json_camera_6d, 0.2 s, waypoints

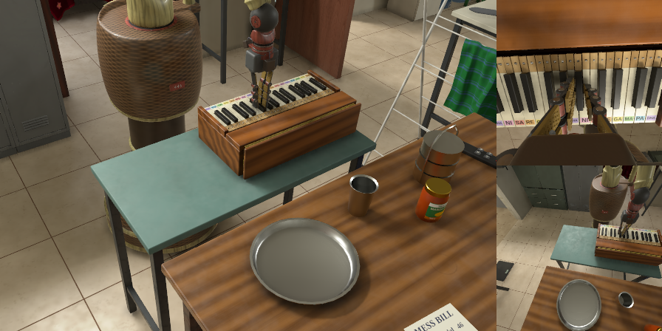R 36 -209 1573, -4 77 63, -81 34 -47, 16. Base. Camera 975, 4 -77 -64
{"arm": {"position": [0.036, -0.209, 1.573], "rotation": [0.578, 0.534, -0.617, -0.815, 0.343, -0.467], "gripper": 0.016}, "base": [0.000, 0.000, 0.000]}

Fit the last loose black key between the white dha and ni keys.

{"arm": {"position": [0.036, -0.214, 1.569], "rotation": [0.578, 0.533, -0.618, -0.815, 0.343, -0.467], "gripper": 0.027}, "base": [0.000, 0.000, 0.000]}
